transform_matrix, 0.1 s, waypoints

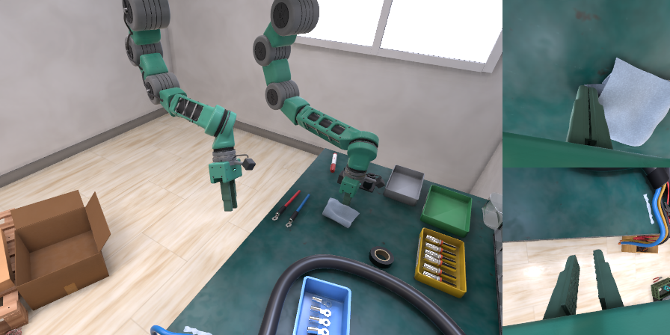R 444 59 883, 48 14 -86, 84 -34 41, 22. L 283 444 766, 0 0 -100, 84 -54 0, 0. Base. Camera 1031 106 1439, -82 1 -57, -1 100 3
right matrix: 0.237 0.844 0.482 0.444 0.928 -0.343 0.144 0.059 0.287 0.413 -0.864 0.883; gripper: 0.022
left matrix: 0.536 0.844 -0.002 0.283 0.844 -0.536 -0.005 0.444 -0.005 0.001 -1.000 0.766; gripper: 0.000
base: 0.000 0.000 0.000

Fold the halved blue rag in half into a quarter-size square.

right matrix: 0.224 0.843 0.489 0.443 0.932 -0.332 0.145 0.059 0.284 0.424 -0.860 0.883
left matrix: 0.701 0.713 -0.001 0.298 0.713 -0.701 0.001 0.470 0.000 -0.001 -1.000 0.763
